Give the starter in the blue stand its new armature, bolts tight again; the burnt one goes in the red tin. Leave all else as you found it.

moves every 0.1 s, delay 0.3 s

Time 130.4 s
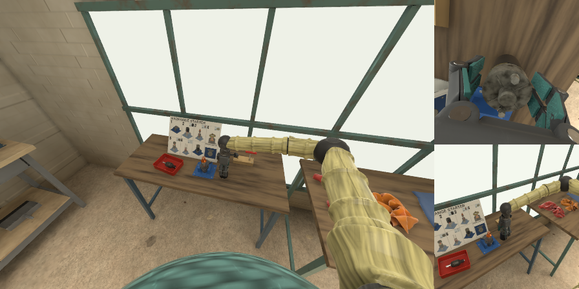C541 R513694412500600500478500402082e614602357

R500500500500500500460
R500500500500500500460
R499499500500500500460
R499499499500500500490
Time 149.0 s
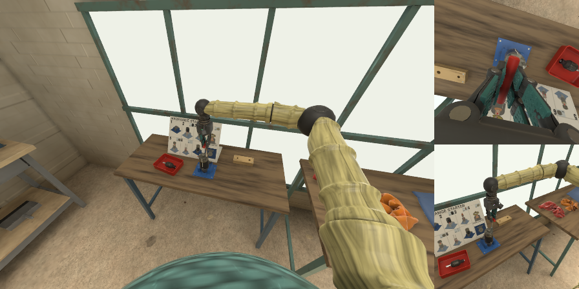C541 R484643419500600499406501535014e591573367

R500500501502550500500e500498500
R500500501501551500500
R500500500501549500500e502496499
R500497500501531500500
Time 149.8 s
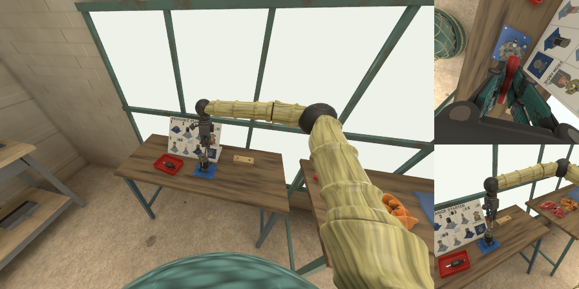C541 R484642419500600499510501600014e591571366

R499500499500452500500
R500500499500449499500e498503501
R500499499500449499500
R499500499499449500500e501505500
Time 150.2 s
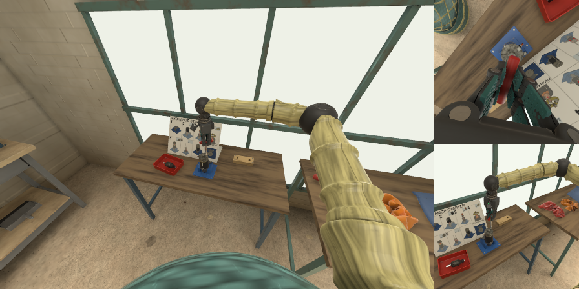C541 R484640419500600501463499593014e592571366

R499499500499448500500e501505500
R500501500500449500500e501504500
R500500500500449500500e501504500
R500499499500449500500
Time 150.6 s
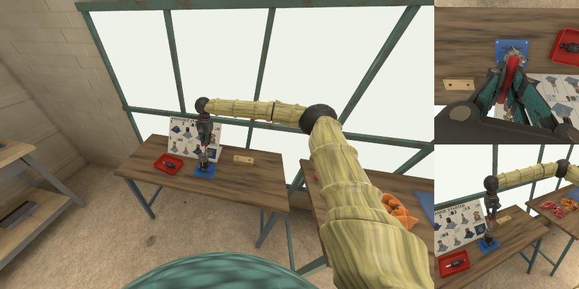C541 R484640419500600500409500540014e592572366

R500499499500448500500e500501500
R500500499500448500500e501505500
R500500500500448500500e501506500
R500499500500448500500
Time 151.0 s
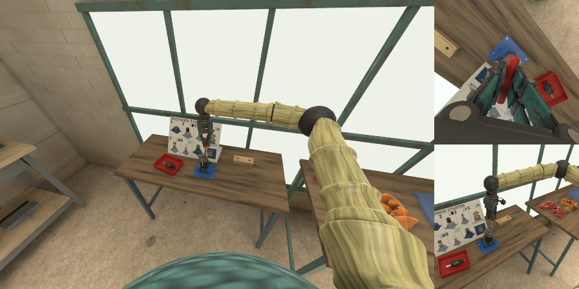C541 R484641419500600500406500465014e592573366

R500500499500448500500e500501500
R500499499500448500500e501504500
R500500499500449500500e501505500
R500500500500449500500
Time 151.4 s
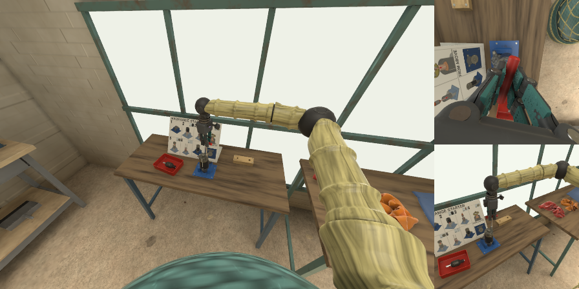C541 R484640419500600500458500409014e592574366

R500500500500448500500e500500500
R500499500500448500500e500502500
R500500500500449500500e501505500
R500499500500449500500e501504500
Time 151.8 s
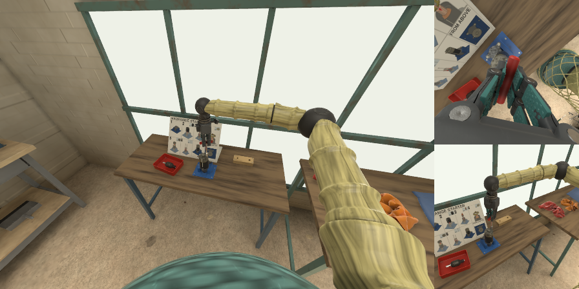C541 R484640419500600500534500406014e592575366

R500499500500448500500
R500501500500448500500e500502500
R499499501500448500500e500505500
R500500500500449500500
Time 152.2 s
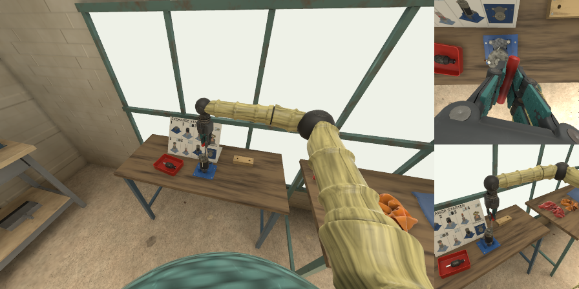C541 R484641419500600500590500457014e592577366

R500499500500450500500e500500500
R499501500500466500500
R499503500500486500500
R500505500
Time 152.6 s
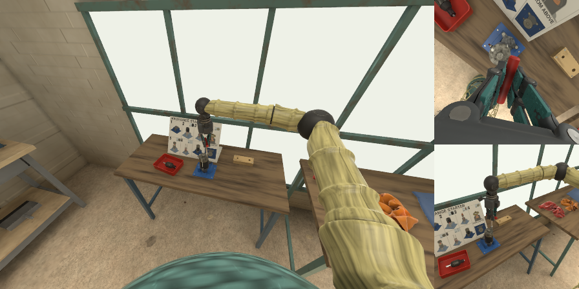C541 R485641419500600500595500533014e592577366

R500506499
R500504500
hold
hold
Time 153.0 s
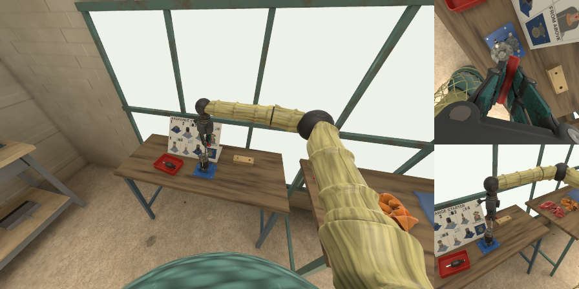C541 R484642419500600500585500552014e592577366

R500500500501521500500e501503500
R500500499501542500500
R500501499500550500500e500500500
R500501500500550500500
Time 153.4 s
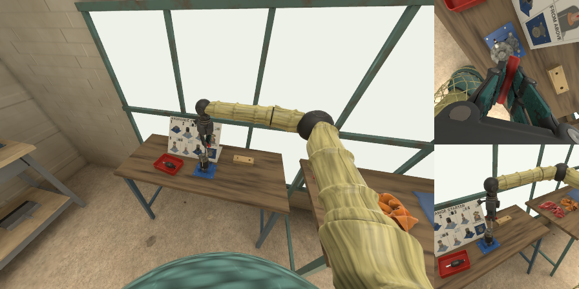C541 R484643419500600500587500549014e592578366

R499501500500550500500e500501500
R499501499500550500500
R499501499501550500500e500499500
R499501499501549500500e500502500
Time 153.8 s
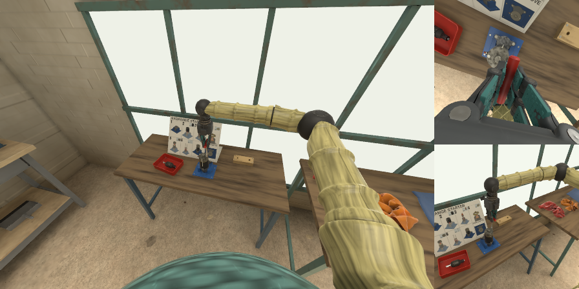C541 R485643419500600500597500477014e592578366

R499500500500550500500
R499501500500550501500e500498500
R499501500501550501500e501502500
R499500500501550500500
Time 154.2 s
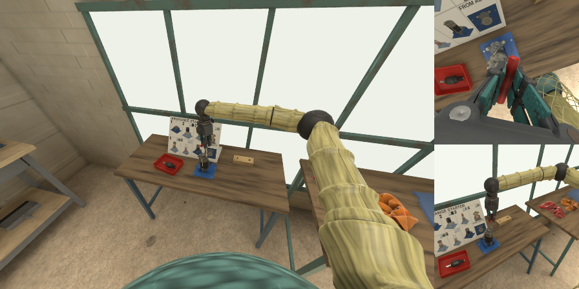C541 R484643419501600500556500417014e592577367

R499500500500550501500e500498500
R499501500501550500500e500500500
R499501500501550500500e500500500
R499501500501550500500e500499500
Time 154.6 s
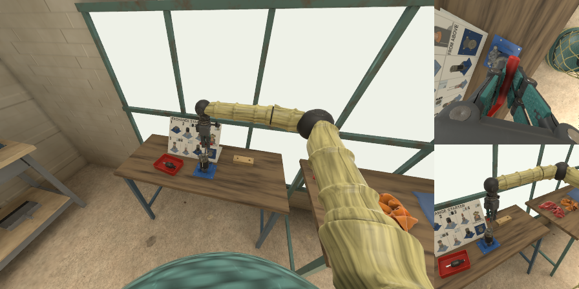C541 R484643419501600500483500401014e592576367

R499501500501550500500e500499500
R499501501501550500500e500499500
R499501501501550500500e500500500
R499501501501550500500
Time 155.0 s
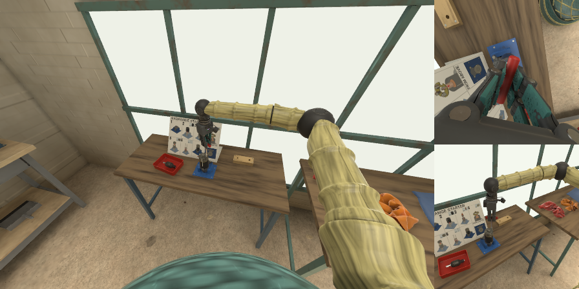C541 R484643419501600500420500440014e592576367

R499501501501550500500e502498499
R500501501501549500500
R500501501501549500500e500499500
R500501501501550500500e500500500
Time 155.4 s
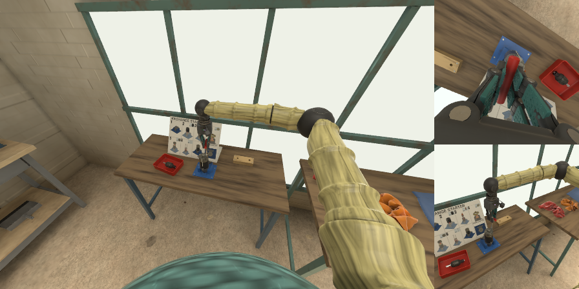C541 R484643419500600499401500511014e591575367

R500501501501550500500e500499500
R500501501501550500500e502497499
R500501500501550500500e500497500
R500501500501550500500e500498500
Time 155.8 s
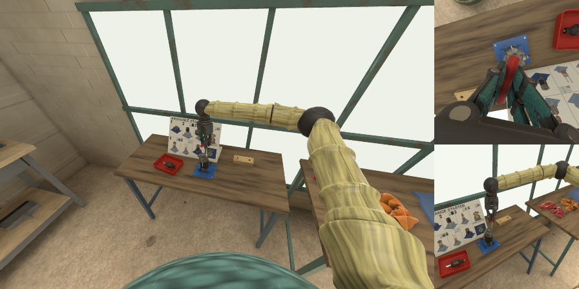C541 R484643419500600499435500576014e591574367

R500499501501539500500
R500495501500517500500
R500492500500494500500e500497500
R499493500501476500500
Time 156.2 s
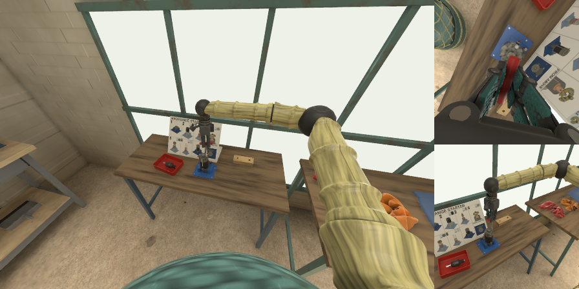C541 R484643419500600500502500600014e592573366

R499497499501463500500e501503500
R499499499500455500500
R500500500500451499500e500503500
R500499500500449499500e500504500
